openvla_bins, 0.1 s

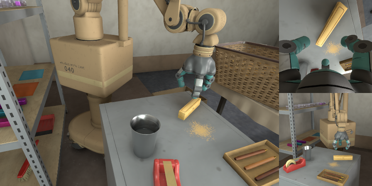R 198 -21 560, -5 86 50, 75 36 -56, 74, tips 0 -47 120, 41 24 120, -41 24 120. Camera 366, 4 -87 -49

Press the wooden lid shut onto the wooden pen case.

127 125 127 128 128 128 143 128 128 128 128 128 128 128 128 128
